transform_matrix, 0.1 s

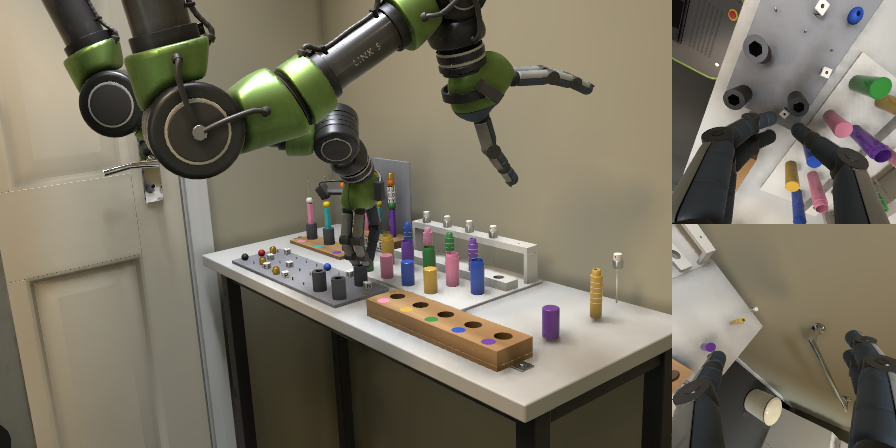R 578 -349 299, 78 -24 -58, 47 -39 79, 126, tips 0 -75 146, 12 74 147, -12 74 147. L 528 -7 70, 0 0 -100, 91 42 0, 16, tips 0 17 146, 12 -16 147, -12 -16 147. Base. Camera -174 -952 416, 55 80 -24, 81 -58 -7
right matrix: 0.412 0.467 0.783 0.578 0.890 -0.391 -0.235 -0.349 0.196 0.793 -0.577 0.299; gripper: 0.126; thumb: 0.000 -0.075 0.146; index: 0.012 0.074 0.147; middle: -0.012 0.074 0.147
left matrix: -0.417 0.909 0.004 0.528 0.909 0.417 0.003 -0.007 0.001 0.004 -1.000 0.070; gripper: 0.016; thumb: 0.000 0.017 0.146; index: 0.012 -0.016 0.147; middle: -0.012 -0.016 0.147
base: 0.000 0.000 0.000

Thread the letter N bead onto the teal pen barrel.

right matrix: 0.412 0.467 0.783 0.578 0.890 -0.390 -0.235 -0.349 0.195 0.794 -0.576 0.299
left matrix: -0.410 0.912 0.004 0.527 0.912 0.410 -0.001 -0.007 -0.003 0.003 -1.000 0.070; gripper: 0.015; middle: -0.012 -0.017 0.147
